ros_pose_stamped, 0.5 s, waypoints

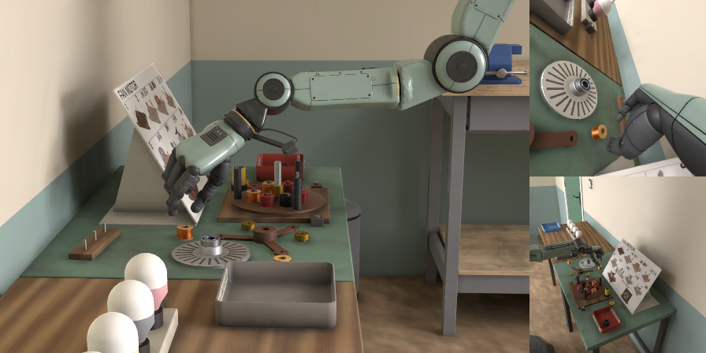R 732 114 62, 40 -18 -90, 64 76 13, 23, tips 19 27 148, 20 85 150, 8 52 90, -13 49 79. Base. Camera 529 1663 511, 4 -97 -25, -100 -4 -1
pose: {position: {x: 0.7323, y: 0.1145, z: 0.0624}, orientation: {x: 0.349, y: 0.910, z: -0.013, w: 0.226}}
gripper: {position: 0.0225}
thumb: {thumb_x: 0.0188, thumb_y: 0.0271, thumb_z: 0.1484}
index: {index_x: 0.0200, index_y: 0.0852, index_z: 0.1502}
middle: {middle_x: 0.0084, middle_y: 0.0523, middle_z: 0.0900}
ring: {ring_x: -0.0133, ring_y: 0.0486, ring_z: 0.0794}
base: {forward: 0.0000, left: 0.0000, turn_left: 0.000}

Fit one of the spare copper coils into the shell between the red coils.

pose: {position: {x: 0.7322, y: 0.1147, z: 0.0237}, orientation: {x: 0.348, y: 0.910, z: -0.013, w: 0.226}}
gripper: {position: 0.0224}
thumb: {thumb_x: 0.0190, thumb_y: 0.0270, thumb_z: 0.1484}
index: {index_x: 0.0190, index_y: 0.0849, index_z: 0.1502}
middle: {middle_x: 0.0083, middle_y: 0.0523, middle_z: 0.0900}
ring: {ring_x: -0.0133, ring_y: 0.0490, ring_z: 0.0794}
